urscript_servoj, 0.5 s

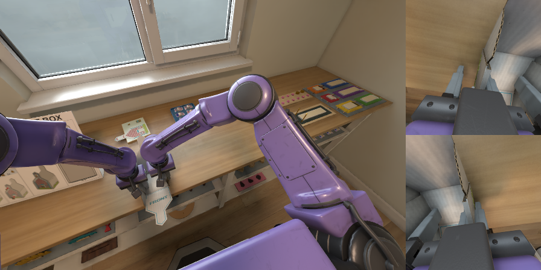R joints 115 -2 46 91 -42 -58 82, 448 30 19, 0 0 -100, 9 -100 0, 10. L joints 137 -10 13 112 2 -28 32, 438 140 14, 1 1 -100, 8 -100 -1, 41. Torso joints 669. Base. Head -19 49. Camera 120 -27 622, 62 -21 -75, -33 -95 0
servoj([2.0122, -0.0417, 0.8099, 1.5905, -0.7282, -1.0143, 1.4234]) # right
rq_move(227) # right
servoj([2.3973, -0.1692, 0.2220, 1.9612, 0.0316, -0.4886, 0.5621]) # left
rq_move(143) # left
set_torso([0.669])
set_base([0.000, 0.000, 0.0000])
set_head([-0.3314, 0.8524])

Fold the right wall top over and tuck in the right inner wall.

servoj([2.0155, -0.0394, 0.8123, 1.5932, -0.7173, -1.0160, 1.4179]) # right
rq_move(156) # right
servoj([2.3814, -0.1825, 0.2179, 1.9511, 0.0325, -0.4895, 0.5685]) # left
rq_move(142) # left
set_torso([0.668])
